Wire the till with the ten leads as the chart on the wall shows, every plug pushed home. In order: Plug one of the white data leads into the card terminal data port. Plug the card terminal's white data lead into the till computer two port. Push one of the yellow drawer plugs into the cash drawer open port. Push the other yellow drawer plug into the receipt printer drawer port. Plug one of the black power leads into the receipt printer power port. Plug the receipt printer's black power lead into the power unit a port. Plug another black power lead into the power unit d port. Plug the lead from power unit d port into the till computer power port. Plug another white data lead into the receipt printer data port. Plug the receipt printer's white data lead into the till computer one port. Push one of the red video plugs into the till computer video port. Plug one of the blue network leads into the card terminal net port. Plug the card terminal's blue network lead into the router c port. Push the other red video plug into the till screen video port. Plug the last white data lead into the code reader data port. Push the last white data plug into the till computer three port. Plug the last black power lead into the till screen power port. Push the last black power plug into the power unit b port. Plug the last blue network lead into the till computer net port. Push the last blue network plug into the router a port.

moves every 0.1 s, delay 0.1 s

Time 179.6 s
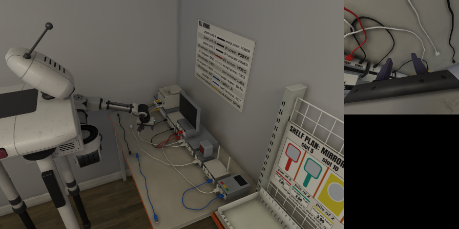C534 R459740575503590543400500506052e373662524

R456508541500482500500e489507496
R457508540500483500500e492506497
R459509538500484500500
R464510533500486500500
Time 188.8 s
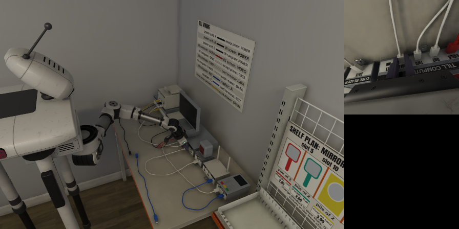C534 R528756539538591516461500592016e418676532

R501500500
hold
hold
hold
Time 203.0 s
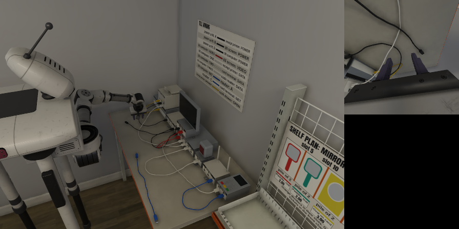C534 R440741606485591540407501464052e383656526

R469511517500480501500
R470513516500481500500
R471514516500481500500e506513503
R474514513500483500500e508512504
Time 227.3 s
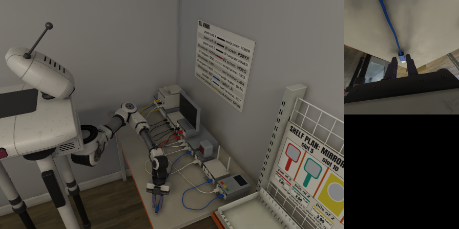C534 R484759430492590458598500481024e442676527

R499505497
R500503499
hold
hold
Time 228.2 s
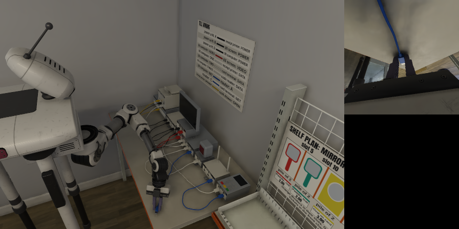C534 R484760429492590458598500481014e443678527

hold
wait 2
R503490503500496500500
R506480506500492500500
R510476509500486500500
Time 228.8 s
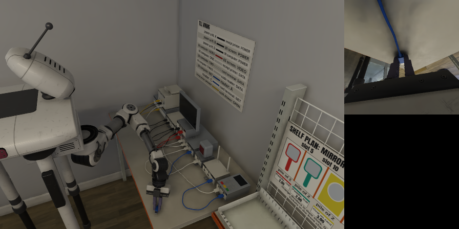C534 R485757430493591458599500485014e441675527

R512479511500482500500e484485505
R515483515500480500500e483484505
R516487518500479500500
R517491520500479500500
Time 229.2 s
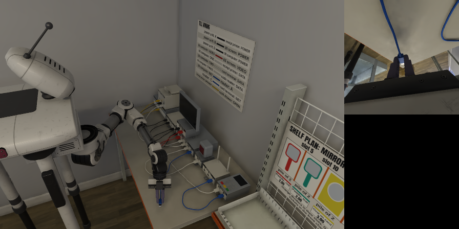C534 R490750435504591458600500509014e434670529

R517495521500479500500
R518499522500479500500
R518501522500479500500e489497502
R518501523500479499500e490495501
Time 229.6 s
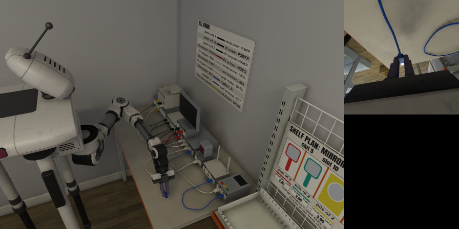C534 R497748443516591461592501538014e428669530

R517501523500479499500
R516501523500479500500
R516501523500479500500
R517501523500479500500
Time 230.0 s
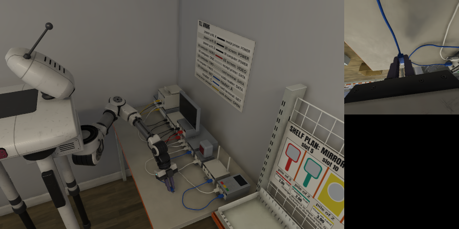C534 R504748452527590467577500563014e424668531

R517501523500479500500
R516501523500479500500e500500499
R516501524500479500500
R516501524500479500500
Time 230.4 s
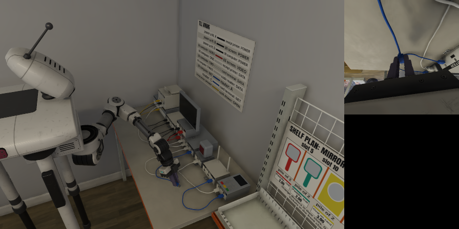C534 R511749461535590476556500583014e423668531

R516501524500479500500
R517501523501479500500
R517501523500479500500
R517502522500479500500e506505500
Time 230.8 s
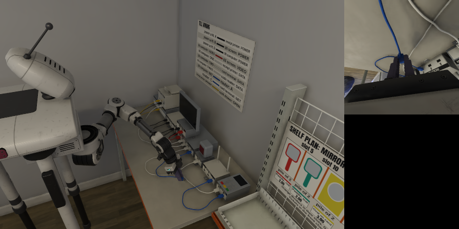C534 R518749471540591488529500596014e424671531

R517503522500479499500e508504499
R519504520501479500500e512506499
R520505519500479500500e516508497
R521506517500479500500e519511496
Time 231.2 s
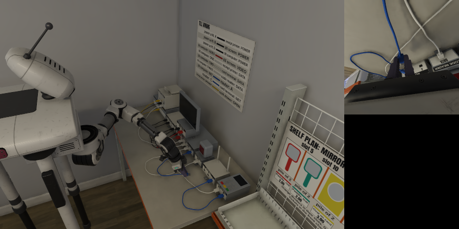C534 R525750479542591500500500600014e429674531

R520507516500479500500e521510495
R521508513500479500500
R521508512500480500500
R520507511501486500500
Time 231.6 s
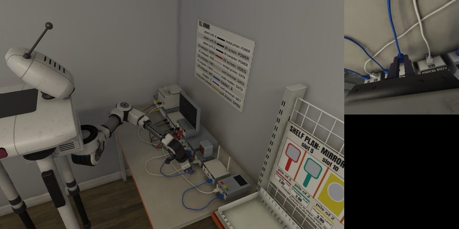C534 R534754485541591512471501596014e438678528

R516506509501492500500
R512504506
R508501504
R504500502
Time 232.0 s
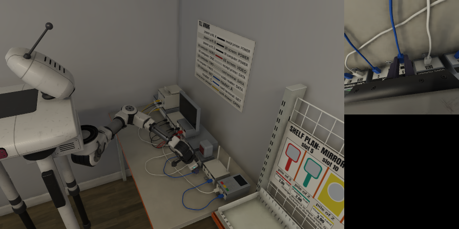C534 R540756489539591517461500592014e442680526

hold
R500500500
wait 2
R504500498500499500500
R508500496499498499500
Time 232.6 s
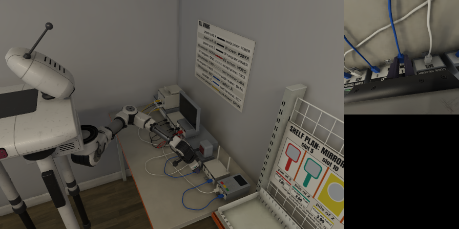C534 R541756489539590517461500592014e443681526

R511500498
R510500502500499500500
R508500503e507498497
R506500502e505497498
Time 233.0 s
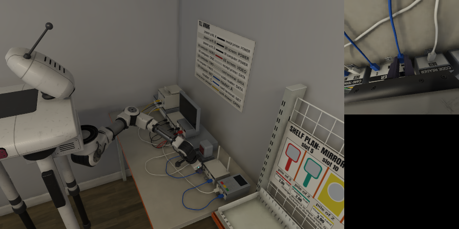C534 R545756489539590517459501591014e446681525

R506500503e505497498
R507500503
R509500504500500499500
R510500505
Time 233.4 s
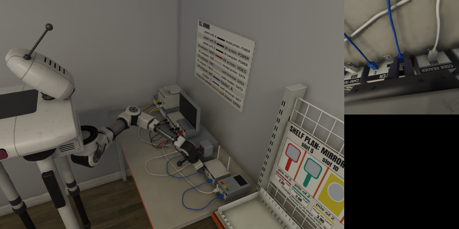C534 R547756489539591517459501591014e448681524

R511500505501500498500
R513500506
R511500506501500497500
hold
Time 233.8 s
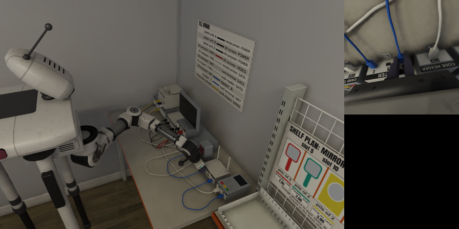C534 R549756490539591517459500591014e449681524

hold
R505500503
R501500501501499497510
R500500500
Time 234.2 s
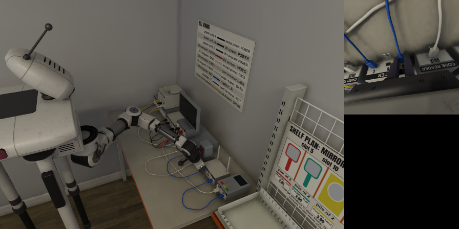C534 R549756490540590517459501591014e448681524

hold
hold
hold
hold
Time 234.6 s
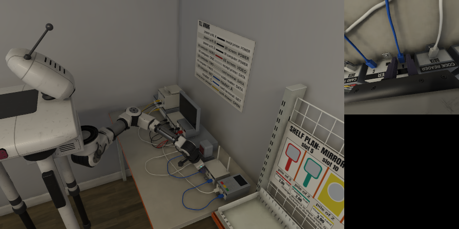C534 R549756490541590518459501591024e448682524

hold
hold
R493489497
R485477494e490484505
R474470490e483479508
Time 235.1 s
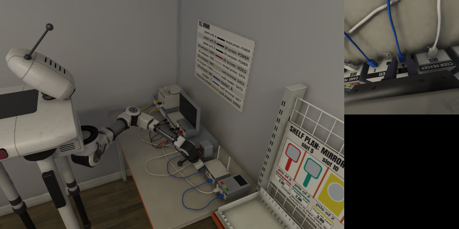C534 R546752489541589518459501591024e446679525

R464469488
R459467489
R458464494500500501540e468475509
R459463498500501501540e466473507
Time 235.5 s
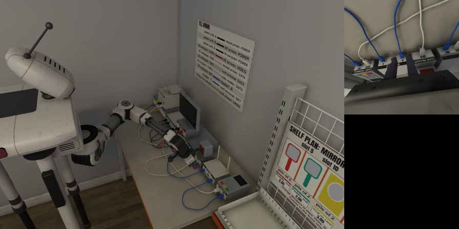C534 R531738485541589518459501591024e434670529

R461464499500500500540e464475506
R466468500500500500540e467480504
R471472500500500500534e471483502
R478479500e477486501
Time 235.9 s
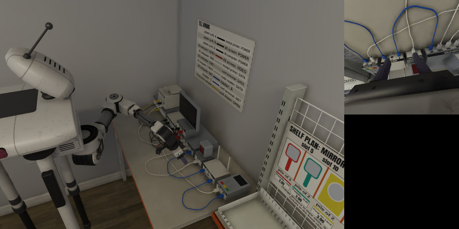C534 R517725485542589518459501591068e421662531

R484485500
R492492500
hold
hold
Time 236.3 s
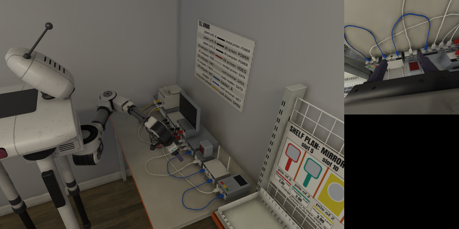C534 R512721485541589518459501591080e417659531

hold
hold
hold
hold
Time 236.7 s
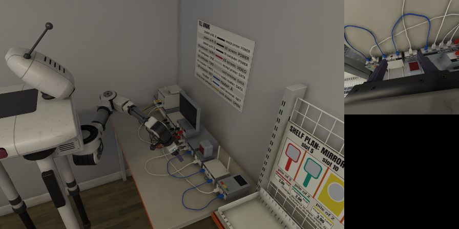C534 R512721485541589518459501591080e417659531

hold
hold
hold
hold
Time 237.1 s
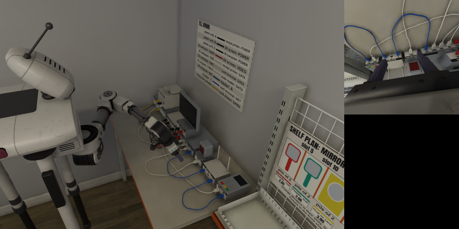C534 R512721485541589518459501591080e417659531

done
